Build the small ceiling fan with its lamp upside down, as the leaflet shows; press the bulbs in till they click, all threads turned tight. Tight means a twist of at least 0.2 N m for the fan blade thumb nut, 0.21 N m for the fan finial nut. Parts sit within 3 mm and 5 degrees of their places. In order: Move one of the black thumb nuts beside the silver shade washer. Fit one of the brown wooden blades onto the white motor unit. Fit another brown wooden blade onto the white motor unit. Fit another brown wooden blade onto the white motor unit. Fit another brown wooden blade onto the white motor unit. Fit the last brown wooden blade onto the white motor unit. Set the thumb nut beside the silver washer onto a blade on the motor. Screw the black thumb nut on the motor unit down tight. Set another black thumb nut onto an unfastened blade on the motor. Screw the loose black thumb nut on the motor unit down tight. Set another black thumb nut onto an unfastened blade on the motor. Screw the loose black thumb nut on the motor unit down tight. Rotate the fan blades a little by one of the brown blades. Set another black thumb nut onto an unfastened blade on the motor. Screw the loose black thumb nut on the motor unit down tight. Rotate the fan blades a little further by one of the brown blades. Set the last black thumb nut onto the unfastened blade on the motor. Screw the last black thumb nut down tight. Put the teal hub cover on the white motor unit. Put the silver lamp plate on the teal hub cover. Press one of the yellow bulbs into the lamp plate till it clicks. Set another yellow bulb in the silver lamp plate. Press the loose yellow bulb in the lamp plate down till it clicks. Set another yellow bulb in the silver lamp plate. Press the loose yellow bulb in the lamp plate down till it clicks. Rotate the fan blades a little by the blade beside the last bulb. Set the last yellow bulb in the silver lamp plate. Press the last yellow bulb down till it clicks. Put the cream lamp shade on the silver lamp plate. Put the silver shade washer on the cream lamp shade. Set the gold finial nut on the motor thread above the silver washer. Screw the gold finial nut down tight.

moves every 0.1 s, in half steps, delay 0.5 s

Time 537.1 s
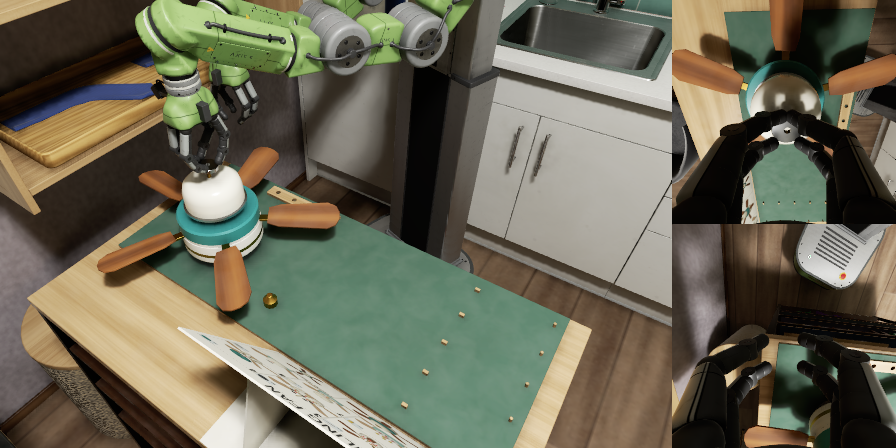C544 R434663521500600500589500454031t518476646i518523646m482523646r482477646e488626570 L434639440500600500562500579000t519509644i518497645m482487645r482521647e500598474

Lt500497499i500509496m500509496r500485495
Lt500496498i500510495m500511495r500484494
Li500511494m500512495r500483493
L504498500
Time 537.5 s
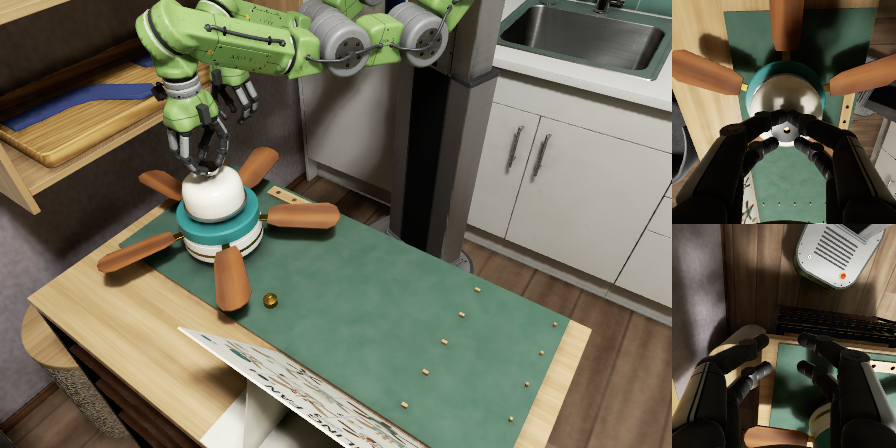C544 R434662521500600500589500454031t518476646i518523646m482523646r482477646e488626570 L434640440500600500562500578000t519509644i518496645m482486646r482520647e500598474

hold
Lt500503502i500501500m500501500r500493498
Lt500503502
Lt500503501
Lt500499499i500504498m500505498r500491497
Lt500495497i500510495m500511495r500486494
L503506502t500493497i500512494m500513495r500484494
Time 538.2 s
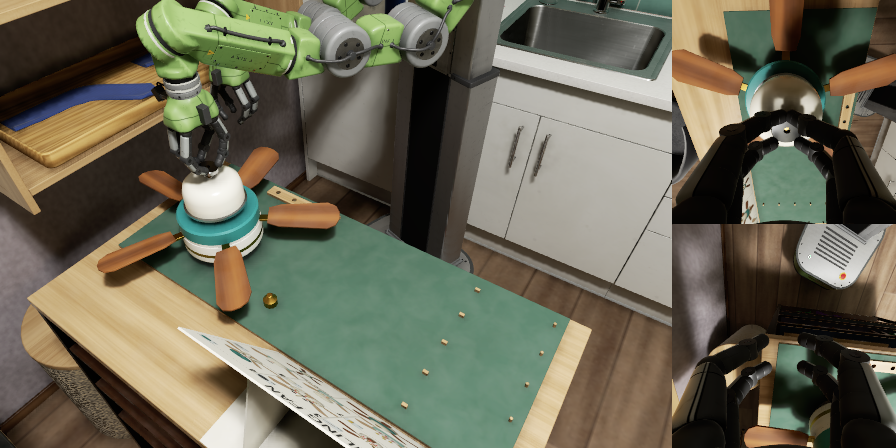C544 R434662521500600500589500454031t518476646i518523646m482523646r482477646e488626570 L434640440500600500562500578000t519509644i518496645m482486645r482520647e500599474

L503516502
L504520500t500502501i500503499m500504499r500491497
L504516500t500504501i500501499m500502499r500494498
L504508500t500507501i500496500m500498499r500497498
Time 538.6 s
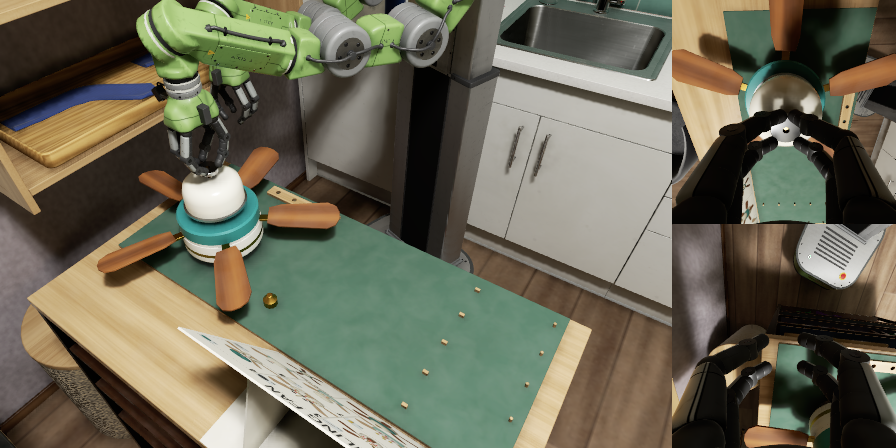C544 R434662521500600500589500454031t518476646i518523646m482523646r482477646e488626570 L434640440500600500562500579000t519511645i518495646m482485646r482520647e500599474

Lt500512501i500485501m500491500r500503499
Lt500516502i500477502m500487501r500509500
Lt500513501i500480501m500488501
hold
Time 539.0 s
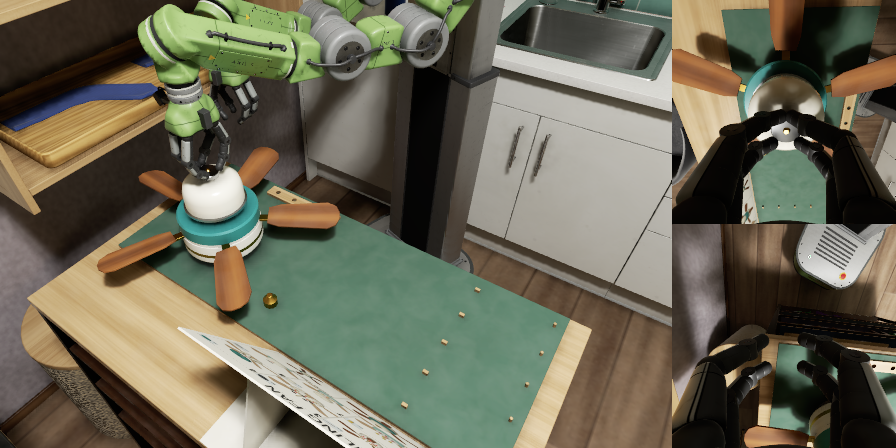C544 R434663521500600500589500454031t518476646i518523646m482523646r482477646e488626570 L434643440500600500562500579000t519509644i518496645m482486646r482520647e501601474

Lr500503500
hold
Li500499500
hold
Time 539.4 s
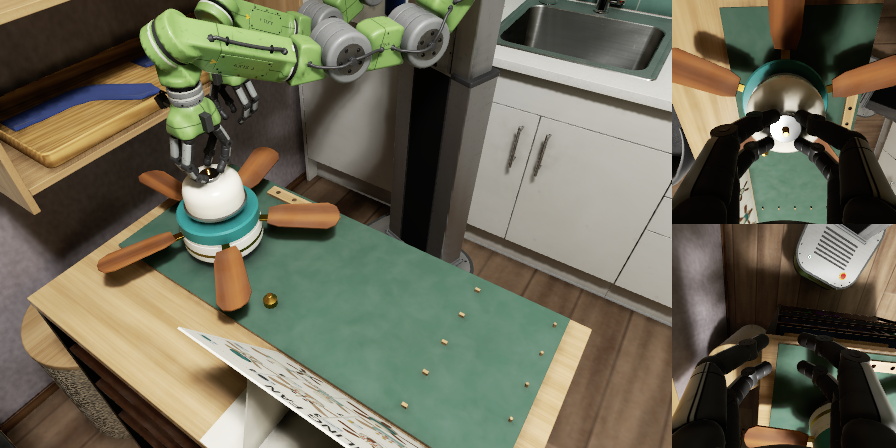C544 R435662521500600500589500454031t518476646i518523646m482523646r482477646e488626570 L434644440500600500562500579022t519522646i518484646m482479646r482522646e501602474

hold
L503490502
L503478502t500497500i500502500m500503500r500497500
L504464500500504500500t500495500i500505500m500505500r500495500
L511452497500510500500
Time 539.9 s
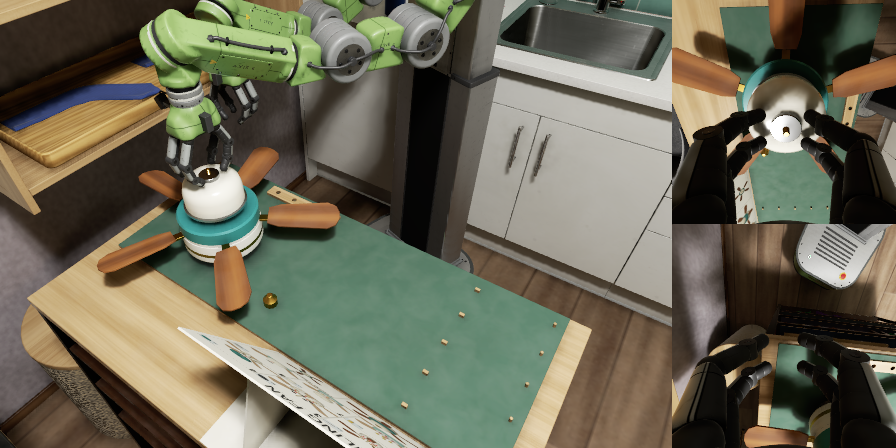C544 R434662521500600500589500454031t518476646i518523646m482523646r482477646e488626570 L434644440500600500562500579042t519529647i518472646m482471646r482529647e501602474

L524450491500526500500t500495500i500505500m500505500r500495500
L538456482500542500500t500495499i500506499m500507499r500493499
L555474472500562500500t500482493i500525490m500526490r500474490
L566492462500580500500t500496499i500506499m500506499r500494499
L567512455501590498500t500504502i500495502m500494502r500506502
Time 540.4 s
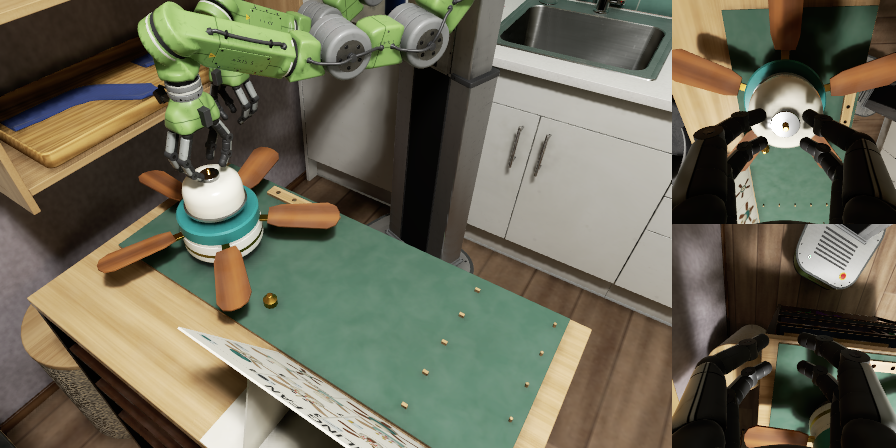C544 R434663521500600500589500454031t518476646i518523646m482523646r482477646e488626570 L434641440500600500562500578039t519528647i518472646m482473646r482528647e501599474

L564530449501594498500i500487505
L555548444500594500500
L547562442500592500500e525534477
L540574442498588499500
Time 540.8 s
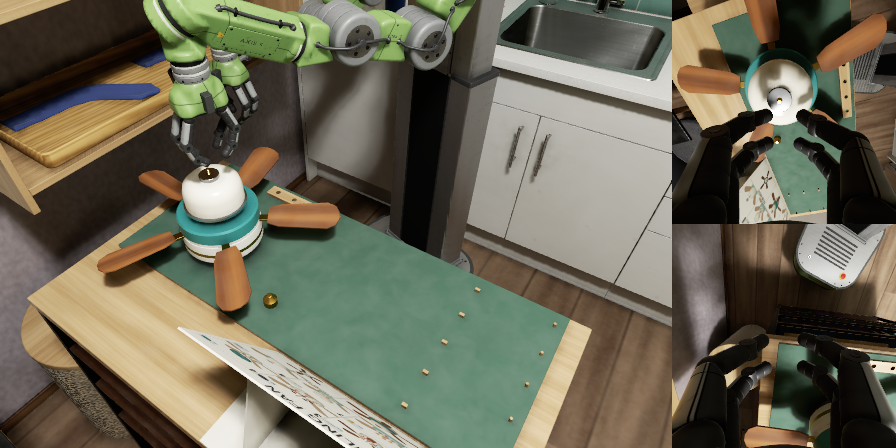C544 R434663521501600500589500454031t518476646i518523646m482523646r482477646e488626570 L441631436499600500583501555017t519517645i518484644m482485644r482516644e506593473

L534582441498584499500
L526586443500576500500
Re498498499 L520592445499570502500e502542469
L516594447499564502500
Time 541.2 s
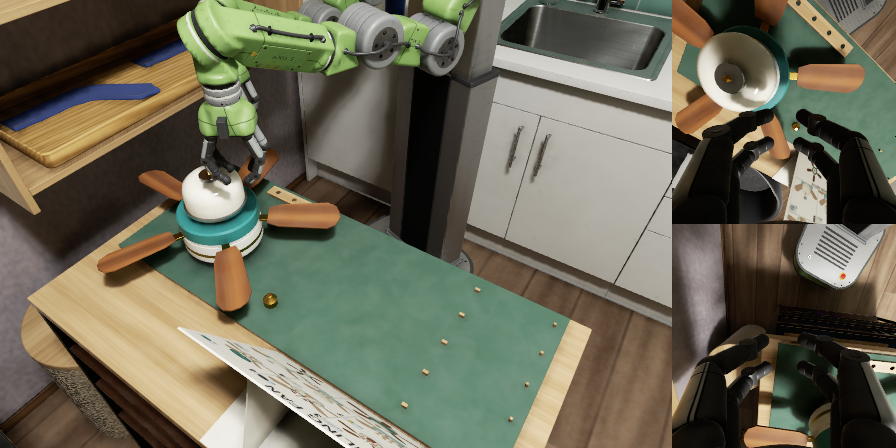C544 R435662521500600500589500454031t518476646i518523646m482523646r482477646e488626570 L455637425499600501600501490025t519521647i518480646m482480646r482520646e515594469

L511592449497560501500
L507580456497550501500
L504568468497538501500
L504546481496524502500
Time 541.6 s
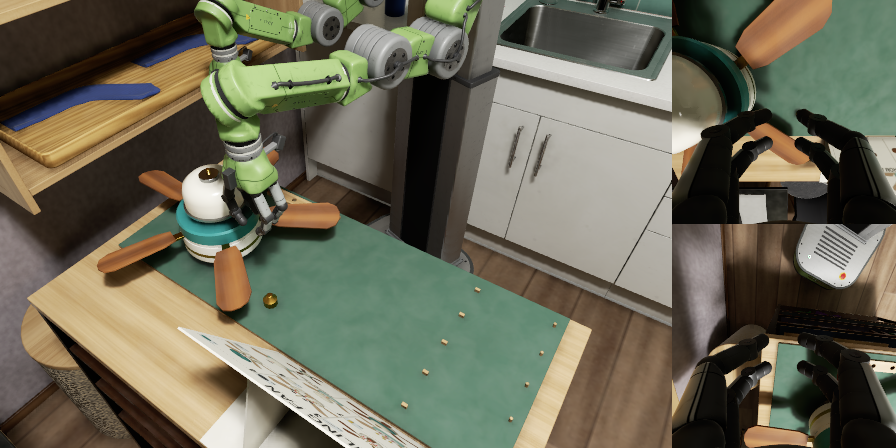C544 R435662521500600500589500454031t518476646i518523646m482523646r482477646e488627570 L462655412500600501575501434026t519521647i518479646m482479646r482521646e518601463

L502528492498512503500
L501512498499504502500
hold
hold
